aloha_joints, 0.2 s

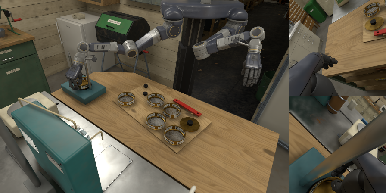R joints 81 69 -21 30 43 -69 -42, 329 -803 952, 0 0 -100, 86 -51 0, 8, tips 13 33 124, 22 54 126, 7 59 124, -10 42 57, -22 42 51. L joints -57 74 67 118 -48 -105 -63, 451 141 1069, 0 0 -100, -94 34 0, 96, tips 15 12 123, 21 -106 124, 4 -106 125, -13 -107 122, -28 -104 102. Torso joints 604. Base. Camera 1277 -480 1593, -79 7 -61, 7 100 2
[-0.988, 1.287, 1.165, 2.068, -0.842, -1.826, -1.100, 1.00, 0.015, 0.012, 0.123, 0.021, -0.106, 0.124, 0.004, -0.106, 0.125, -0.013, -0.107, 0.122, -0.028, -0.104, 0.102, 1.407, 1.206, -0.362, 0.531, 0.759, -1.206, -0.741, 0.09, 0.013, 0.033, 0.124, 0.022, 0.054, 0.126, 0.007, 0.059, 0.124, -0.010, 0.042, 0.057, -0.022, 0.042, 0.051, 0.604, 0.000, 0.000, 0.000]

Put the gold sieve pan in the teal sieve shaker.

[-0.988, 1.287, 1.165, 2.068, -0.842, -1.826, -1.100, 1.00, 0.015, 0.012, 0.123, 0.021, -0.106, 0.124, 0.004, -0.106, 0.125, -0.013, -0.107, 0.122, -0.028, -0.104, 0.102, 1.408, 1.205, -0.362, 0.531, 0.759, -1.206, -0.741, 0.30, 0.015, 0.025, 0.124, 0.024, 0.069, 0.126, 0.007, 0.067, 0.125, -0.010, 0.041, 0.062, -0.022, 0.040, 0.055, 0.604, 0.000, 0.000, 0.000]
